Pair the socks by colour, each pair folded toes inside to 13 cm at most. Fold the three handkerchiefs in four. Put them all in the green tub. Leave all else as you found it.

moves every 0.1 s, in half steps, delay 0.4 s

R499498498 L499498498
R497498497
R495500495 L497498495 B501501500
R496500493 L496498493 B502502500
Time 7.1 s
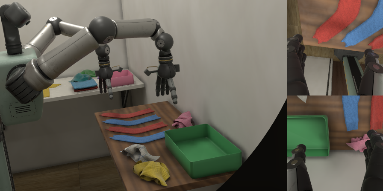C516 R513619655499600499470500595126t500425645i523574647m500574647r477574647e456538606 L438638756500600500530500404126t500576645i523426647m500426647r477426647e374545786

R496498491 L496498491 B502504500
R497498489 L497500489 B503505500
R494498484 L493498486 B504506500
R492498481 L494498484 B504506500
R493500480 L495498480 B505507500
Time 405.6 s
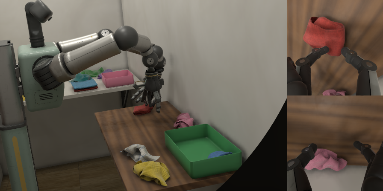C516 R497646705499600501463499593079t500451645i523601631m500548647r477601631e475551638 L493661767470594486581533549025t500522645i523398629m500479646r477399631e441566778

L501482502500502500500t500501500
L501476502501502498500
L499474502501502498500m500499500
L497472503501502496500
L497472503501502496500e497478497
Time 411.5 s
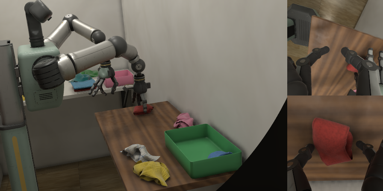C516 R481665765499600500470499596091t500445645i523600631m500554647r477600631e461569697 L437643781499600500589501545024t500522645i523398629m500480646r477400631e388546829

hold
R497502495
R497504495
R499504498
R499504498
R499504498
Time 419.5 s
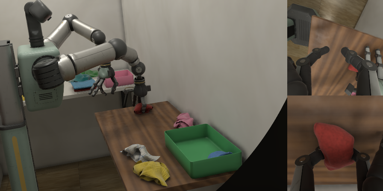C516 R481668765499600500471500596007t500485643i523595636m500509644r477594636e460570698 L436643781499600500589501545024t500522645i523398629m500480646r477400631e388546829

Ri500496502r500495503
R499504498i500496502
Ri500497502r500496502
Ri500496502
Rr500497501
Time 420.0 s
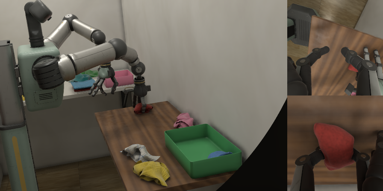C516 R481668765500600500471500596007t500485643i523588641m500509644r477586641e460570698 L436643781499600500589501545024t500522645i523398629m500480646r477400631e388546829

Ri500498501r500497501
Ri500498501r500497501
Ri500498501r500497501
hold
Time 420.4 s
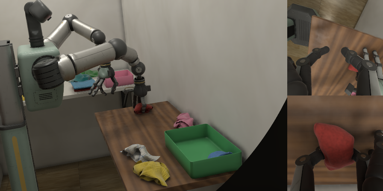C516 R481668765499600500471500596007t500485643i523582643m500509644r477580644e460570698 L436643781499600500589501545024t500522645i523398629m500480646r477400631e388546829

hold
Ri500499500
R499502498
R499492498i500498500
R499480498t500509497i500498501
R500464494m500486494
R498454491
R501448488t500509497
R502448484
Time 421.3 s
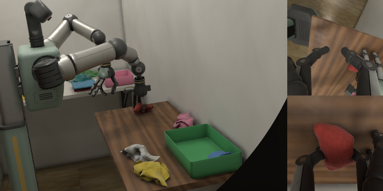C516 R481666765499600500470500595007t500485643i523578645m500509644r477578645e461569697 L437643781499600499589501545024t500522645i523398629m500480646r477400631e388546829

R506448479
R507452475t500510497
R509456465
R512460455m500485493
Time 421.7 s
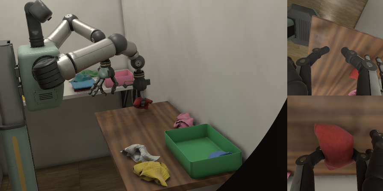C516 R481656763500600500470500596007t500485643i523578645m500510645r477578645e462563694 L436643781499600500589501545024t500522645i523398629m500480646r477400631e388546829

R516466448t500510496m500484493e514462454
R518470445e510458453
R516476448e510468455
R514484454500500500500
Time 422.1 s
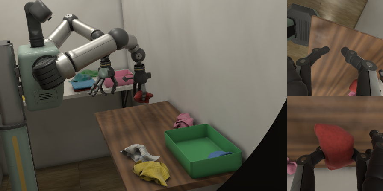C516 R483647756500600500470500595006t500486644i523578645m500510645r477578645e465556686 L437643781499600499589501545024t500522645i523398629m500480646r477400631e388546829

R508490469
hold
hold
R498498499
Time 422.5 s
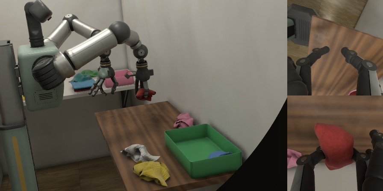C516 R487641745500600500470500596006t500486644i523578645m500510645r477578645e467549676 L436643781499600500589501545024t500522645i523398629m500480646r477400631e388546829

hold
hold
R503496488
R506496477
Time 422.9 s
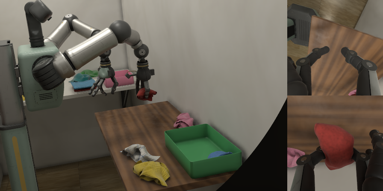C516 R487641744500600500470500595006t500486644i523578645m500510645r477578645e468548675 L436643781499600499589501545024t500522645i523398629m500480646r477400631e388546829

R509494467
R510494461
R513494458
R514494456
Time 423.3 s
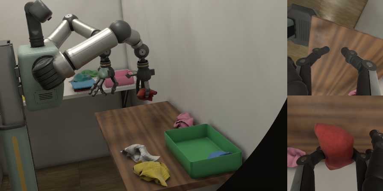C516 R488641742500600500470500596006t500486644i523578645m500510645r477578645e468548673 L437643781499600500589501545024t500522645i523398629m500480646r477400631e388546829

R516494453
R517494449500502500500
R518494445e507492456
R519494443e505492458
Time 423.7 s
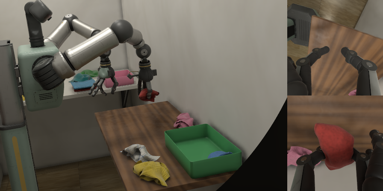C516 R491640734500600500470500595006t500486644i523578645m500510645r477578645e471547665 L437643781499600500589501545024t500522645i523398629m500480646r477400631e388546829

R522494440e504494453
R525494436e504496452
R525494434e502496451
R526496430500502500500
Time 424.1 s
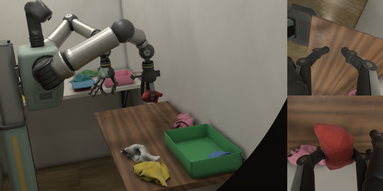C516 R495639723500600501471500596006t500486644i523578645m500510645r477578645e472545655 L437643781499600500589501545024t500522645i523398629m500480646r477400631e388546829

R529496429
R531494428
R532496426
R532496424498502499500
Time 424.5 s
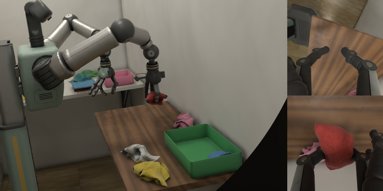C516 R501638709500600501471499596006t500486644i523578645m500510645r477578645e472544643 L437643781499600500589501545024t500522645i523398629m500480646r477400631e388546829

R533496422e493498457
R533496420e491496456
R533496420e491500456
R536498418500502500500e492504459
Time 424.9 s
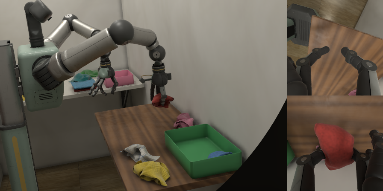C516 R508638693500600500472500596006t500486644i523578645m500510645r477578645e472545631 L437643781499600500589501545024t500522645i523398629m500480646r477400631e388546829

R538498417
R539498415
R542498410499502498500
R546500409
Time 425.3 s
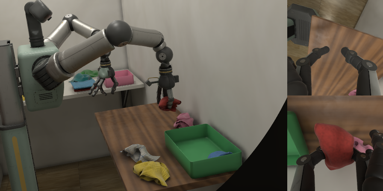C516 R517637674500600501473499596006t500486644i523578645m500510645r477578645e469544621 L437643781499600500589501545024t500522645i523398629m500480646r477400631e388546829

R549500407500502500500e498508485
R551502408500502500500e502508494
R550502412499502498500e504510499
R546502417e509518504
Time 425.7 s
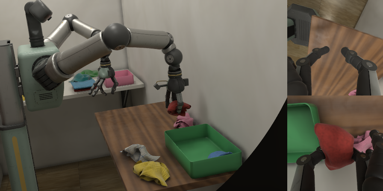C516 R525637657500600500474500597006t500486644i523578645m500510645r477578645e468546613 L437643781499600500589501545024t500522645i523398629m500480646r477400631e388546829

R540502424498502499500e513528505
R533506430
R526514441500502500500
R522522446
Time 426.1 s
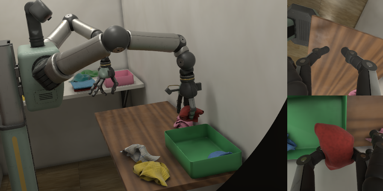C516 R536638638500600501475499597006t500486644i523578645m500510645r477578645e468548611 L437643781499600500589501545024t500522645i523398629m500480646r477400631e388546829

R519530451
R515538458499500498500e515538506
R513542464e515542506
R508542471e514544504
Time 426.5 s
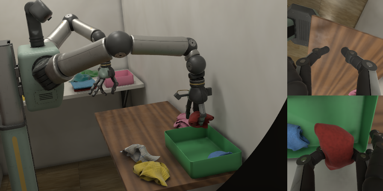C516 R543642623499600501477499597006t500486644i523578645m500510645r477578645e470554612 L437643780499600500589501545024t500522645i523398629m500480646r477400631e388546829

R501542480
R494544482
R489540487
R485538488
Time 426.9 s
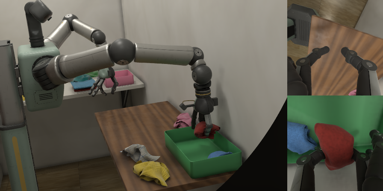C516 R546651617500600501476499597006t500486644i523578645m500510645r477578645e473562612 L437643780499600500589501545024t500522645i523398629m500480646r477400631e388546829

R487532488e501530490
R489524487
R491514485
R495506486
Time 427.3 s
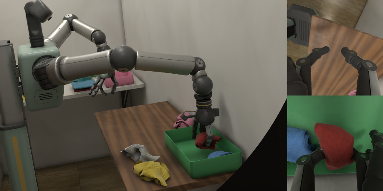C516 R545660613500600501477500597006t500486644i523578645m500510645r477578645e472567608 L437643780499600500589501545024t500522645i523398629m500480646r477400631e388546829

R498502485
R498500483
R500498484
R500498484
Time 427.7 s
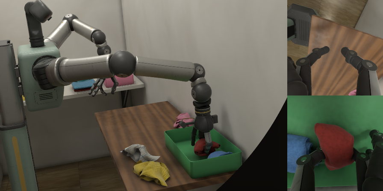C516 R544664610500600501477499597006t500486644i523578645m500510645r477578645e472570606 L437643780499600500589501545024t500522645i523398629m500480646r477400631e388546829

R502498486
R502498486
R500498492
R497498497
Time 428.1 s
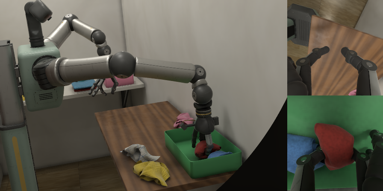C516 R544665606500600501477499597006t500486644i523578645m500510645r477578645e472571606 L437643780499600500589501545024t500522645i523398629m500480646r477400631e388546829

hold
hold
hold
hold
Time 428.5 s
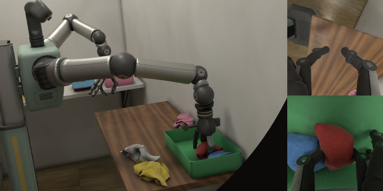C516 R545665604500600501477499597006t500486644i523578645m500510645r477578645e472572607 L437643780499600500589501545024t500522645i523398629m500480646r477400631e388546829

hold
R495498503
hold
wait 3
Rt500508497i500504498m500487495r500504499
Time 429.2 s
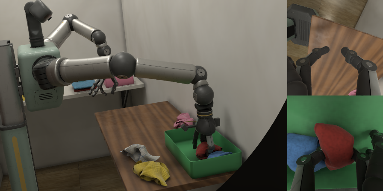C516 R545665605500600501477499597006t500486644i523578645m500510645r477578645e472572606 L437643780499600500589501545024t500522645i523398629m500480646r477400631e388546829

R498500501t500501499i500514493m500497498r500514493
Rt500498501i500519488m500504501r500518489
Rt500493501i500515490m500509501r500518488
Rt500489501i500508494m500513501
Rt500488500i500506495m500513500r500507494
Rt500494500m500506500
Rt500498500i500504497m500501500
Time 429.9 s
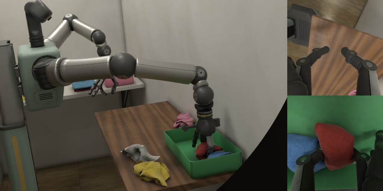C516 R545665605500600501477499597012t500484644i523593637m500513646r477593637e472572606 L437643780499600500589501545024t500522645i523398629m500480646r477400631e388546829

Rt500498500m500501500r500501499
Ri500504497
Ri500504496m500502500
Rt500496500m500504500
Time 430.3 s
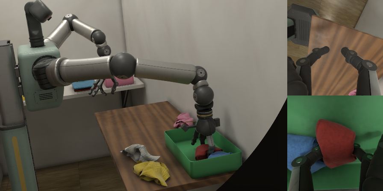C516 R545665605500600501477499597034t500474645i523597634m500525646r477602630e472572606 L437643780499600500589501545024t500522645i523398629m500480646r477400631e388546829

Ri500503497
Ri500503498
hold
Rt500497500m500503500
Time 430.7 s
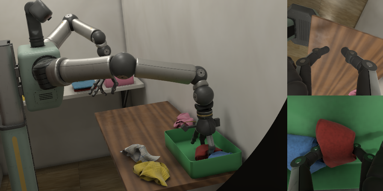C516 R545665605500600501477499597036t500472645i523600632m500526646r477602629e472572606 L437643780499600500589501545024t500522645i523398629m500480646r477400631e388546829

Rt500497500
Ri500501499
hold
Rt500496500m500503500
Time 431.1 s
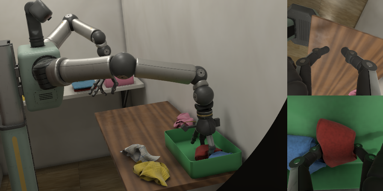C516 R545665605500600501477499597043t500469645i523601630m500529646r477602629e472572606 L437643780499600500589501545024t500522645i523398629m500480646r477400631e388546829

Rm500503500
hold
hold
Rt500496500m500504500
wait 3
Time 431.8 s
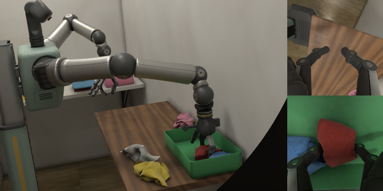C516 R545665605500600501477499597053t500464645i523603629m500534646r477602629e472572606 L437643780499600500589501545024t500522645i523398629m500480646r477400631e388546829

Rt500496500m500503500
Rm500503500
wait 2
Rt500497500m500504500
Rt500497500
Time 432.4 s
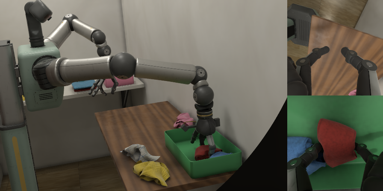C516 R545665605500600501477499597063t500459645i523603629m500540646r477602629e472572606 L437643780499600500589501545024t500522645i523398629m500480646r477400631e388546829

hold
Rm500501500
Rt500496500m500503500
hold
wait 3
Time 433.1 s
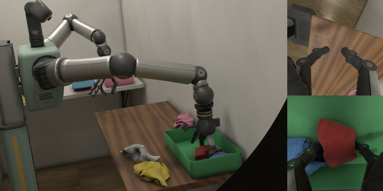C516 R545665605500600501477499597071t500455645i523603629m500544646r477602629e472572606 L437643780499600500589501545024t500522645i523398629m500480646r477400631e388546829

Rt500498500m500502500
Rt500497500m500503500
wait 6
R496488499
R496478501
R496470501
R498464501
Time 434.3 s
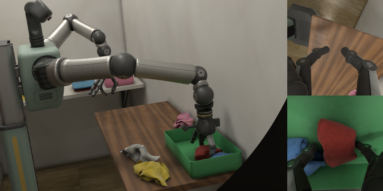C516 R545665605500600501477499597081t500450645i523603629m500548646r477602629e472572606 L437643780499600500589501545024t500522645i523398629m500480646r477400631e388546829

R498460501
R498460501
R496458501
R496458501
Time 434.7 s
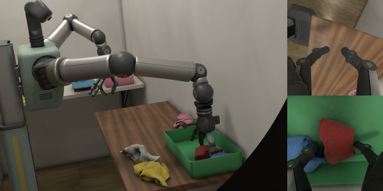C516 R545661605500600501477499597081t500450645i523603629m500548646r477602629e472569606 L437643780499600500589501545024t500522645i523398629m500480646r477400631e388546829

R496460501
R493464504t500503500m500498500
R484468512t500504500i500499501m500495500r500500501
R478472519t500508500i500496504m500489500r500496503
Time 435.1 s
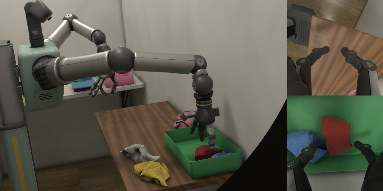C516 R545652605501600501476499597081t500450645i523603629m500548646r477602629e471565606 L437643780499600500589501545024t500522645i523398629m500480646r477400631e388546829

R471476524t500502500i500501500m500498500r500499500
R468478529t500501500i500500499m500496500
R471482525t500505500i500499501m500491499r500502498
R476486521501500502500t500499500i500501499m500501500r500505496
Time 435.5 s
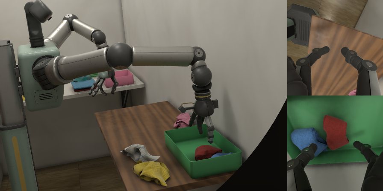C516 R543645606501600500476500597075t500452645i523602629m500545646r477603629e469561604 L437643780499600500589501545024t500522645i523398629m500480646r477400631e388546829

R486492513t500500499i500504496
Rt500499500i500503497r500504496
Ri500503497r500503497
Rr500503497
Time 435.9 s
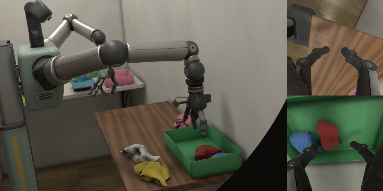C516 R537641611501600500476500597063t500456645i523599632m500537646r477597634e465558599 L437643780499600500589501545024t500522645i523398629m500480646r477400631e388546829

R495498503i500503497m500499500r500503497
R494498517501500498500t500501500i500504496r500504496
R493500533501500496500t500502500i500503497m500498500r500503497
R491502549502498494500t500501500
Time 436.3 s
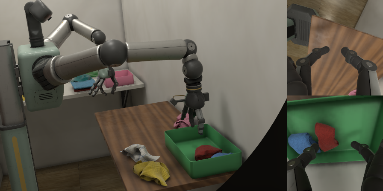C516 R537641613500600501476499597069t500455645i523600632m500542646r477599632e465558599 L437643780499600500589501545024t500522645i523398629m500480646r477400631e388546829

R489504559502498494500t500505500i500502498m500493500r500502498e499496502
R489504567502498492500t500501500i500503497m500499500r500504497
R489502574502498492500t500504500m500497500
R488502579502498492500t500505500m500495500
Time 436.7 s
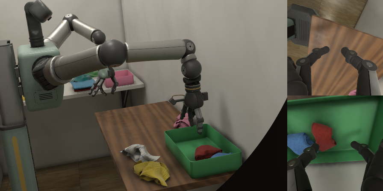C516 R536641617502600501476499597067t500456645i523599632m500541646r477599632e465558598 L437643780499600500589501545024t500522645i523398629m500480646r477400631e388546829

R486504585504498493500t500506500
R486506587504498491500m500495500
R486506585503496490500t500506500m500495500e514500524
R486504585503496490500m500495500e515492531
